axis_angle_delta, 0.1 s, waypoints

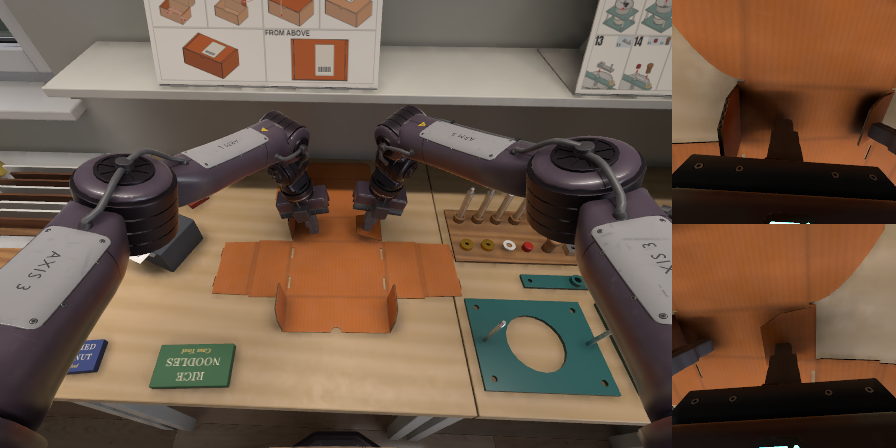R 622 -76 35, 0 20 -98, -1 -98 -20, 0. L 623 55 21, -1 -21 -98, -1 -98 21, 0. Base. Head 0 51. Camera 135 0 647, 63 0 -78, 0 -100 0

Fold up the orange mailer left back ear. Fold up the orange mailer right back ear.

right position: -0.2 0.1 5.4; rotation: 0.80 -0.58 -0.16 0.1; gripper: 0.0
left position: -0.1 0.0 5.4; rotation: -0.07 -1.00 0.03 0.4
base: 0.0 0.0 0.0
head: 0.1 0.1
